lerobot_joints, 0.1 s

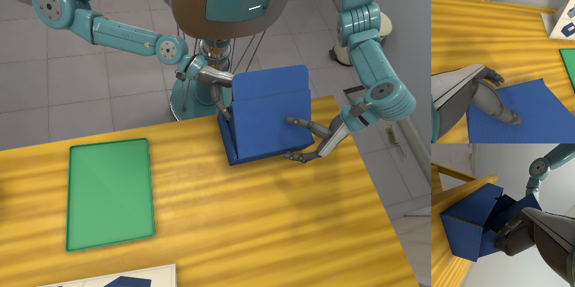R joints 22 50 -52 128 -2 -22 -22, 452 -95 937, 91 12 -40, -6 99 16, 0, tips 16 33 124, 21 45 124, 5 47 123. L joints 57 11 -32 69 59 -88 57, 551 37 935, -48 -67 -57, -77 0 64, 88, tips 15 5 124, 22 -98 126, 4 -98 125. Torso joints 318. Base. Camera 676 -268 1449, -28 19 -94, 25 96 12
{"right_j1.pos": 22.1, "right_j2.pos": 50.1, "right_j3.pos": -51.9, "right_j4.pos": 128.3, "right_j5.pos": -2.1, "right_j6.pos": -22.4, "right_j7.pos": -22.5, "right_grip.pos": 0, "right_thumb_x.pos": 16.3, "right_thumb_y.pos": 32.7, "right_thumb_z.pos": 123.8, "right_index_x.pos": 21.3, "right_index_y.pos": 45.0, "right_index_z.pos": 123.6, "right_middle_x.pos": 4.6, "right_middle_y.pos": 47.1, "right_middle_z.pos": 123.3, "left_j1.pos": 56.5, "left_j2.pos": 11.3, "left_j3.pos": -32.3, "left_j4.pos": 68.5, "left_j5.pos": 59.3, "left_j6.pos": -88.0, "left_j7.pos": 56.6, "left_grip.pos": 92, "left_thumb_x.pos": 15.0, "left_thumb_y.pos": 5.1, "left_thumb_z.pos": 124.5, "left_index_x.pos": 21.6, "left_index_y.pos": -98.1, "left_index_z.pos": 125.7, "left_middle_x.pos": 4.1, "left_middle_y.pos": -98.2, "left_middle_z.pos": 125.3, "t1.pos": 317.8, "forward.pos": 0.0, "left.pos": 0.0, "turn_left.pos": 0.0}

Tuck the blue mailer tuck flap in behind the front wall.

{"right_j1.pos": 22.2, "right_j2.pos": 50.0, "right_j3.pos": -52.0, "right_j4.pos": 128.1, "right_j5.pos": -2.0, "right_j6.pos": -22.3, "right_j7.pos": -22.5, "right_grip.pos": 0, "right_thumb_x.pos": 19.9, "right_thumb_y.pos": 50.7, "right_thumb_z.pos": 117.7, "right_index_x.pos": 19.3, "right_index_y.pos": 34.9, "right_index_z.pos": 118.4, "right_middle_x.pos": 4.1, "right_middle_y.pos": 44.6, "right_middle_z.pos": 122.4, "left_j1.pos": 55.3, "left_j2.pos": 11.1, "left_j3.pos": -32.7, "left_j4.pos": 69.0, "left_j5.pos": 58.7, "left_j6.pos": -86.9, "left_j7.pos": 56.4, "left_grip.pos": 92, "left_thumb_x.pos": 15.1, "left_thumb_y.pos": 4.6, "left_thumb_z.pos": 124.5, "left_index_x.pos": 21.5, "left_index_y.pos": -97.8, "left_index_z.pos": 125.7, "left_middle_x.pos": 4.1, "left_middle_y.pos": -98.4, "left_middle_z.pos": 125.2, "t1.pos": 317.8, "forward.pos": 0.0, "left.pos": 0.0, "turn_left.pos": 0.0}
